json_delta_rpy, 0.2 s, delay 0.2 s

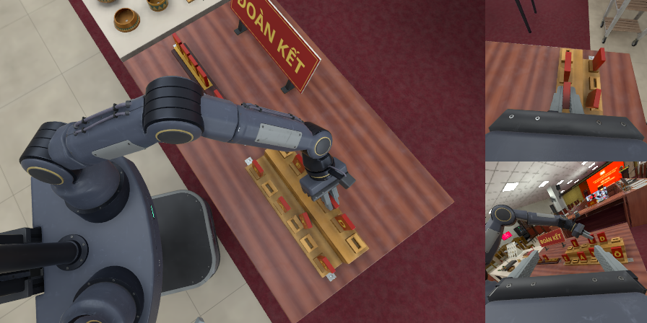R 337 -241 300, 65 75 -7, 68 -62 -39, 110. L 657 -36 125, 23 -60 -76, -94 -35 0, 11. Camera 427 -73 894, 3 26 -97, 97 -23 -3

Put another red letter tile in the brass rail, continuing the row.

{"left": {"position": {"x": -8.1, "y": 12.3, "z": 36.4}, "grip": 0.00}}
